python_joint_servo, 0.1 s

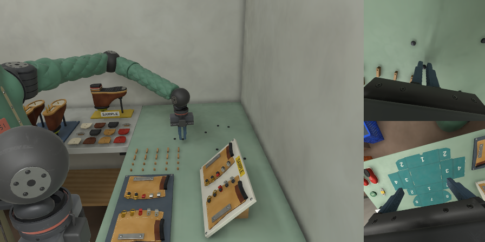R joints 6 105 0 122 106 -87 31, 548 -540 323, 0 0 -100, 0 100 0, 110. L joints 78 68 -93 109 81 -78 -42, 695 424 35, 0 0 -100, 100 9 0, 10. Torso joints 635. Base. Camera 734 -809 707, -3 90 -43, 100 1 -4
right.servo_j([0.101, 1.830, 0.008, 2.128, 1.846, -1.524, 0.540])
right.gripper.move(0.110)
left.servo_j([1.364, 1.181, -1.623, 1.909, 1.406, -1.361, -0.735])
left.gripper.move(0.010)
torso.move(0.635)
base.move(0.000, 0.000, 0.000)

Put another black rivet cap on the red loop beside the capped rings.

right.servo_j([0.101, 1.830, 0.009, 2.127, 1.847, -1.525, 0.539])
left.servo_j([1.394, 1.166, -1.616, 1.965, 1.418, -1.401, -0.669])
left.gripper.move(0.000)
